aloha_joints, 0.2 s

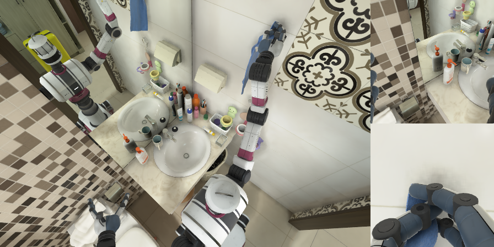R joints 158 51 107 67 1 90 -77, 285 -660 1771, 24 -95 20, -97 -24 0, 0, tips 0 3 139, 23 -15 139, 0 10 150, -23 -4 141. L joints 140 81 105 117 -70 -73 101, 434 304 1412, 78 -48 -40, -56 -82 -12, 126, tips 0 76 145, 23 -74 147, 0 -74 147, -23 -74 147. Torso joints 216. Camera 71 167 2275, 36 -37 -86, -76 -65 -4
[2.446, 1.417, 1.832, 2.048, -1.214, -1.272, 1.757, 1.00, 0.000, 0.076, 0.145, 0.023, -0.074, 0.147, 0.000, -0.074, 0.147, -0.023, -0.074, 0.147, 2.760, 0.887, 1.872, 1.166, 0.009, 1.578, -1.347, 0.00, 0.000, 0.003, 0.139, 0.023, -0.015, 0.139, 0.000, 0.010, 0.150, -0.023, -0.004, 0.141, 0.216]

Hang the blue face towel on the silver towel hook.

[2.448, 1.415, 1.834, 2.047, -1.214, -1.274, 1.759, 1.00, 0.000, 0.076, 0.145, 0.023, -0.074, 0.147, 0.000, -0.074, 0.147, -0.023, -0.074, 0.147, 2.751, 0.975, 1.917, 1.327, 0.004, 1.640, -1.386, 0.00, 0.000, 0.020, 0.127, 0.023, -0.015, 0.139, 0.000, -0.018, 0.136, -0.023, -0.008, 0.139, 0.216]
